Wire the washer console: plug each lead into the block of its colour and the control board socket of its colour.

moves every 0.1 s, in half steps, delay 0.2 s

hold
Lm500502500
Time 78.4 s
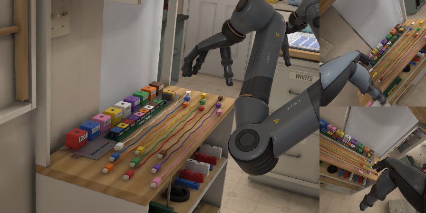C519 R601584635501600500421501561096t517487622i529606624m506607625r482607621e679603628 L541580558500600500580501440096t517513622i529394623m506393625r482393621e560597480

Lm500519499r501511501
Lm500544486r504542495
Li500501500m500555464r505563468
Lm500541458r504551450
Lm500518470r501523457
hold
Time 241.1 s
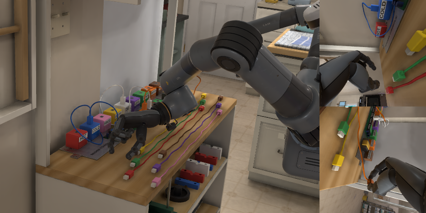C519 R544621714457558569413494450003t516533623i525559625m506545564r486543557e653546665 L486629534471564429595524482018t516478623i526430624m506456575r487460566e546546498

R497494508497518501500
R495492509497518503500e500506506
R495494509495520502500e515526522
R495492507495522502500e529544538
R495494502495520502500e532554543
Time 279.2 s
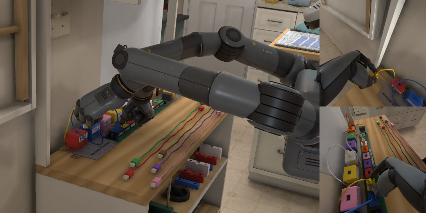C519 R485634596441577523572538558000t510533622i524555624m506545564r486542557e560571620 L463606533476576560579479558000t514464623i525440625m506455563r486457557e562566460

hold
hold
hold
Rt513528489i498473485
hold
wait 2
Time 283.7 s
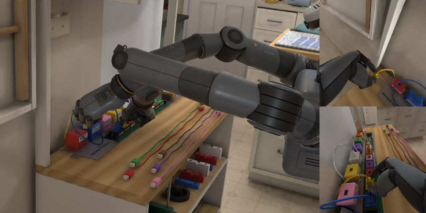C519 R486634595442577526566526571008t514529623i525561625m506545564r487542557e560570615 L463606533476576560579479558000t514464623i525440625m506455563r486457557e562566460

Ri500501500m500500506r500498506
Rt501500500m500500505r500499505
R500498500501498498500m500499504
R499494502503494497500m500499503
R498484499505490498500m500500502r500500501
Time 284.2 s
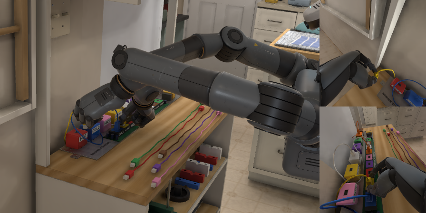C519 R486634595442577526566526571011t517528623i525565625m506544572r487540565e560570615 L463606533476576560579479558000t514464623i525440625m506455563r486457557e562566460

R498476499505490498500
R498472499505490498500
R498474499503492497500 Lt506480493
R500484500
hold
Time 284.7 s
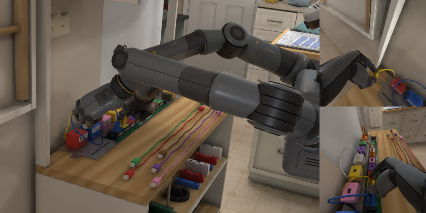C519 R485629595442578524560521577010t517528623i525565625m506544575r487540566e561567615 L463606533476576560579479558000t514464623i525440625m506455563r486457557e562566460

R500498500502498501500
hold
R500500500500500500500
hold
Rt500502500i500498500
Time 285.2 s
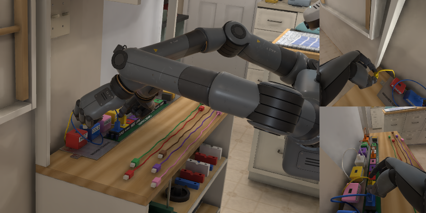C519 R485628595442578524559520578010t517528623i525565625m506544575r487540566e562566615 L463606533476576560579479558000t514464623i525440625m506455563r486457557e562566460

R502498501t500504500i500496500
R501496503t500504500i500495500
R501496503t500504500i500495500
Rt500504500i500495500
Rt500504500i500496500
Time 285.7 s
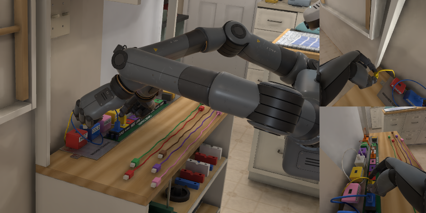C519 R485627595442578524559520578004t517532623i525560625m506544575r487540566e562566616 L463606533476576560579479558000t514464623i525440625m506455563r486457557e562566460

Rt500504500i500497500
Rt500503499i500496499
Rt501510497i499488496m500500497r500501498
Rt502517494i499482492r500500497
Rt502513495i499486494m500500497r500500497
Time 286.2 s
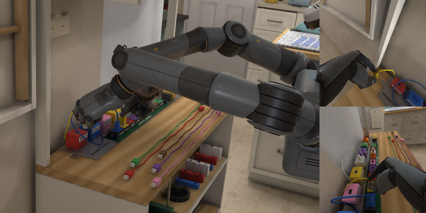C519 R485627595442578524559520578000t517537623i524555625m506544575r487540566e562566616 L463606533476576560579479558000t514464623i525440625m506455563r486457557e562566460

Rt501508498i499492497m500500497r500500497
Rt501502499i500496498m500500497r500500497
Rt501503499m500500497
R502500501t501501500i500497499m500500497r500501498
hold
Rt501502500
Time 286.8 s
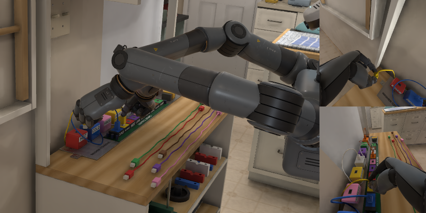C519 R485627595442578524559520578000t516539622i524553624m506544569r487540561e562566616 L463606533476576560579479558000t514464623i525440625m506455563r486457557e562566460

hold
Rt501501500m500500501
Rr500500501
R497502501
R496504501i500499500m500500501
R497504501t500501500r500500501
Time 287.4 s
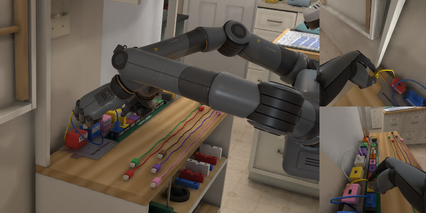C519 R485627595442578524559520578000t517538623i524552624m506544568r487541560e562566616 L463606533476576560579479558000t514464623i525440625m506455563r486457557e562566460

R500506500m500500502r500500502
R500510500m500500502
R498516499t500501500m500500502r500499502
R496520499m500500502
R496524501i500501501
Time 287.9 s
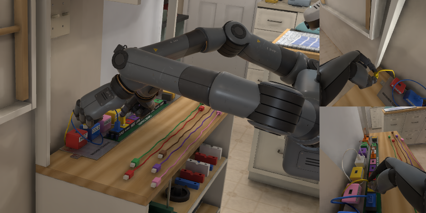C519 R485628595441577524559521578000t517538623i524552624m506544570r487541562e562566616 L463606533476576560579479558000t514464623i525440625m506455563r486457557e562566460

R497528501r500500501
R500530500m500500501
R503530499i500502501
R501528496 L496502499
R497526497
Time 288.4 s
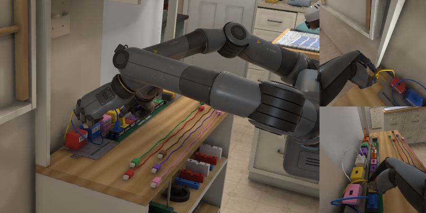C519 R485629596441577524559521578000t517536624i524549624m506544572r487540564e562567616 L464606533476576560579479558000t514464623i525440625m506455563r486457557e562566460

R495526496 L493504502
R494526494r500500501
R493520495
R493508495
R495502496 L494504498
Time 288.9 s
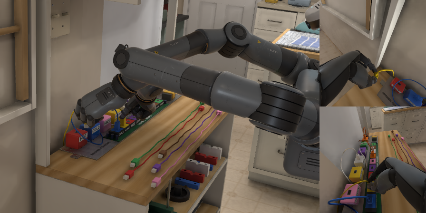C519 R485629596440576525559521578000t516535624i524549624m506544572r487540564e562567616 L464606533476576560579479558000t514464623i525440625m506455563r486457557e562566460

hold
R496504501
R497504503 L499500502
Rt500502500
hold
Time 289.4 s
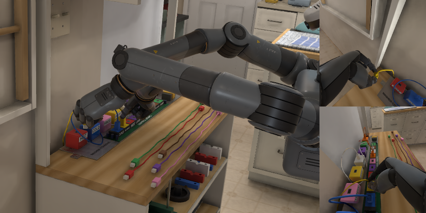C519 R485629595442578524559520578000t517538624i524552625m506544572r487540565e562567616 L463606533476576560579479558000t514464623i525440625m506455563r486457557e562566460

Ri500498499
R498508499
R498516499
R498520499
R496524499
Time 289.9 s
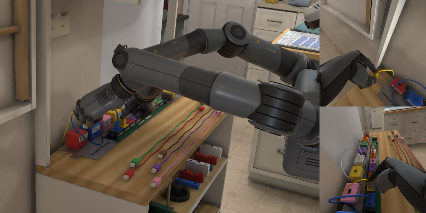C519 R485629595441577524559521578000t516538624i524553625m506544572r487540565e562567616 L463606533476576560579479558000t514464623i525440625m506455563r486457557e562566460

R496526501
R494528500
R493528502
R492526504
R495520502
R496506501
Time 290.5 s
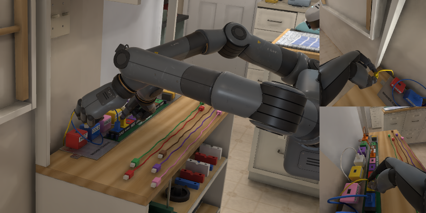C519 R485630595441577524559521578000t517537624i524552625m506544572r487540565e561567616 L464606533476576560579479558000t514464623i525440625m506455563r486457557e562566460

R496500501 Lt507479492
R497500501
hold
R497502501
hold
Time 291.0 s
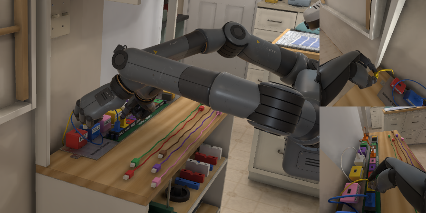C519 R485629595442578524559521578000t516538624i524553625m506544572r487540565e562567616 L463606533476576560579479558000t514464623i525440625m506455563r486457557e562566460

Rt501500500i500499500m500500501
Rt501494500i501506501r500500501
Rt500487500i501514500m500500502
Rt500486500i501515500r500500501
Ri501511499r500500501
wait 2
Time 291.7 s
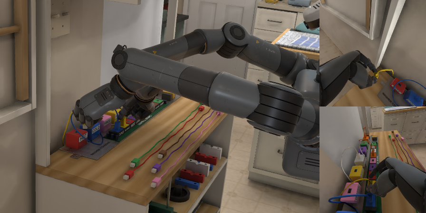C519 R485630595442578524559520578015t517525624i525568625m506544575r487540566e562567616 L463606533476576560579479558000t514464623i525440625m506455563r486457557e562566460

hold
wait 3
R502498501
R503496499
R503492499
R511488500
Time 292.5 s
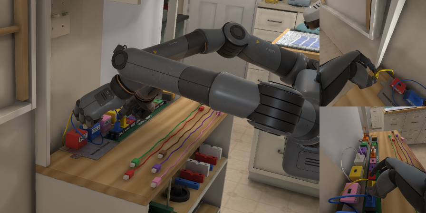C519 R485629595442578524559520578017t517523624i526570625m506544575r487540567e562567616 L463606533476576560579479558000t514464623i525440625m506455563r486457557e562566460

R526484498
R546480508
R568474524
R582470544503494491500
R589470561509484475500
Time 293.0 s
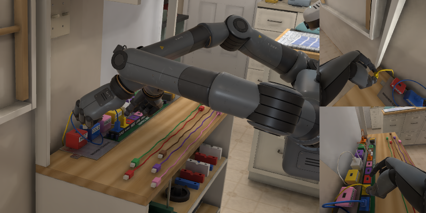C519 R492625596442578524559520578017t517523624i526570625m506544575r487540567e564562620 L463607533476576560579479558000t514464623i525440625m506455563r486457557e562566460

R586472570515474463500e547450565 L505498517499498502500
R576478573517470457500e555444549 L511496542497494501500
R569482575518470455500e553452542 L520492570498490499500
R564486577518468455500e553458537 L525490593500486500500e463466551
R560492578518468453500e555464532 L528492609500482500500e455460569
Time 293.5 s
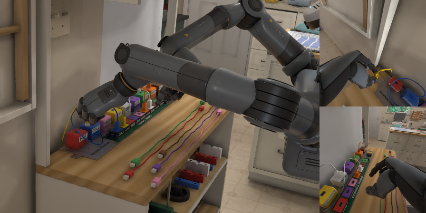C519 R517618614461589522540495591017t517523624i526570625m506544575r487540567e578545639 L465606541474577558576479561000t514464623i525440625m506455563r486457557e558564464

R556494577520468456500e549474534 L529492616498478499500e451458587
R553496574520468456500e545484541 L531494619498474499500e449460603
R548498574518470455500e542490542 L528496620499470502500e453462617
R546502573518470455500 L528502620499466502500e458470633
R544506573519468458500 L528506620500460500500e467480649
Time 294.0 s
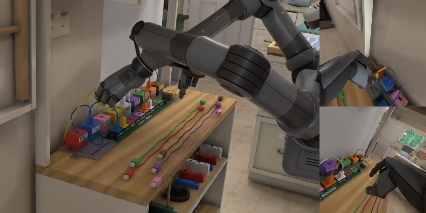C519 R531617633488595529507471596017t517523624i526570625m506544575r487540567e590539648 L472604569464577553564479574000t514464623i525440625m506455563r486457557e548555482

R543508572519468458500 L527512622500456500500
R538512573517468457500 L525522621499452502500
R537516570517468457500 L522538612499456502500
R533520569519468458500e536512538 L518552595500464500500
R530522566519468458500 L511556565500476500500
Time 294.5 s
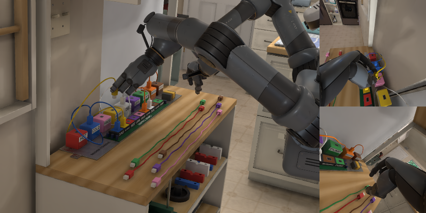C519 R544619656515587547461462584017t517523624i526570625m506544575r487540567e603539661 L479610603445577532526479594000t514464623i525440625m506455563r486457557e540554531

R529526563517468457500 L506552532
R527530556517468457500e524516528 L502538511
R522536546518472462500e515528535
R515540535512478470500e506538536 L500504500
R509540524507486481500e500536532
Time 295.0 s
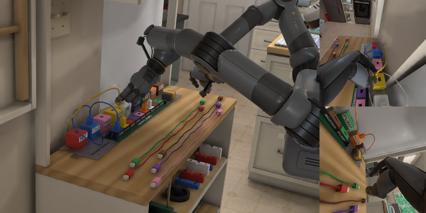C519 R551625671528571565428471563017t517523624i526570625m506544575r487540567e610542668 L480621612442578525515480597000t514464623i525440625m506455563r486457557e540562545

R504530512503492492500e495526520
Re497512508
hold
hold
R500500500
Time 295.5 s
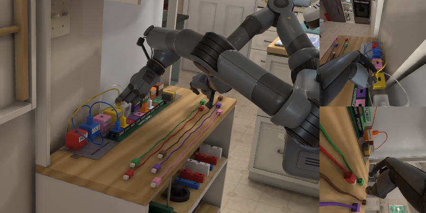C519 R553632676529564571420477555017t517523624i526570625m506544575r487540567e610549674 L480621612442578526516479597000t514464623i525440625m506455563r486457557e540562545

L492500504502492501500
L482500510507482498500
L478506514507478498500
L482510510507482498500
L489512507504488499500
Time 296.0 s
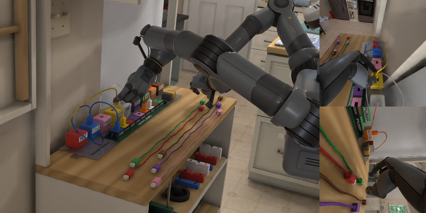C519 R553632676529565571420476555017t517523624i526570625m506544575r487540567e611549674 L478621613441577523507476597000t514464623i525440625m506455563r486457557e540565547

L496508501
L501506498
L501506498
L500508500503498499500
L499508497507496498500
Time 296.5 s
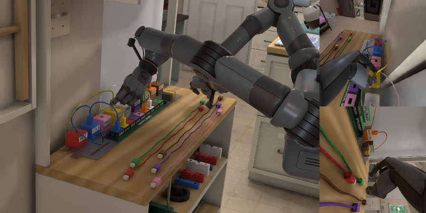C519 R553632676529565570420476555017t517523624i526570625m506544575r487540567e611549674 L476624614440577520500474597000t514464623i525440625m506455563r486457557e541569552

L498508499
L499510504498498499500
L499512504498498499500
L496512501506498496500
L496512499
